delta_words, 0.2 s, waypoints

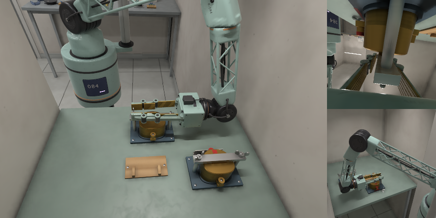R -67 501 501, -99 0 -11, 11 0 -99, 42. Base. Camera 625, 4 69 72, 100 -6 0

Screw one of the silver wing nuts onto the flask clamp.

R right 0 tipaway 0 open 13 B500500500
